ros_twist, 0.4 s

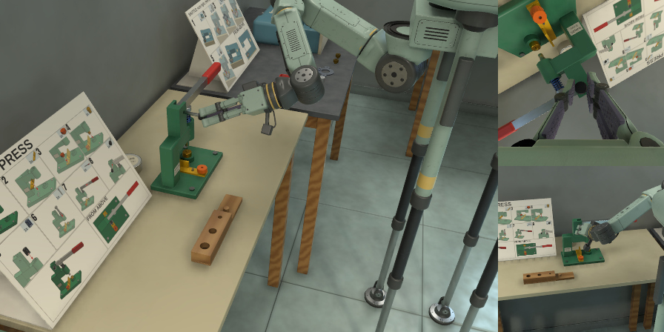R 655 314 192, 89 22 -40, 2 86 51, 20. Base. Camera 299 1324 788, 20 -80 -57, -96 -27 4

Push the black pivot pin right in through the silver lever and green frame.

twist: {linear: {x: 0.024, y: -0.002, z: -0.001}, angular: {x: 0.00, y: 0.00, z: 0.00}}
gripper: {position: 0.000}
cmd_vel: {linear: {x: 0.000, y: 0.000}, angular: {z: 0.000}}
